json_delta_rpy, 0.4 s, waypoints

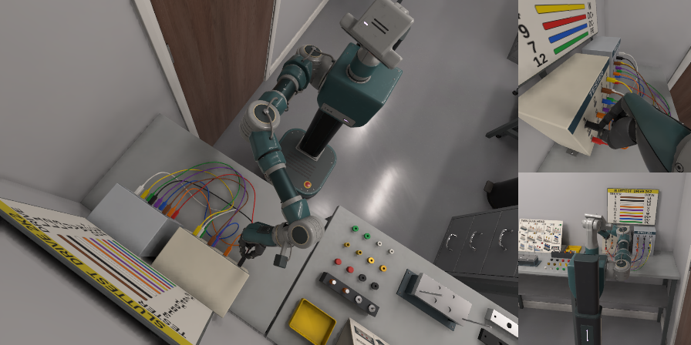R 696 10 179, 58 6 -81, 0 -100 -8, 0, tips 12 39 124, 16 53 126, 6 44 71, -10 41 62, -21 40 57. Base. Camera 705 -1 1003, -28 -11 -95, -55 83 6

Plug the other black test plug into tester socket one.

{"arm": {"position": {"x": -1.6, "y": 0.4, "z": -4.2}, "rotation": {"roll": 0.1, "pitch": -0.4, "yaw": 0.2}, "thumb": {"thumb_x": 4.1, "thumb_y": 6.4, "thumb_z": -2.2}, "index": {"index_x": 1.8, "index_y": -8.6, "index_z": -2.9}, "middle": {"middle_x": 0.0, "middle_y": 0.0, "middle_z": -0.7}, "ring": {"ring_x": -0.1, "ring_y": 0.3, "ring_z": -0.2}, "little": {"little_x": 0.4, "little_y": 0.0, "little_z": 0.0}}, "base": {"forward": 0.8, "left": 0.0, "turn_left": 0.0}}
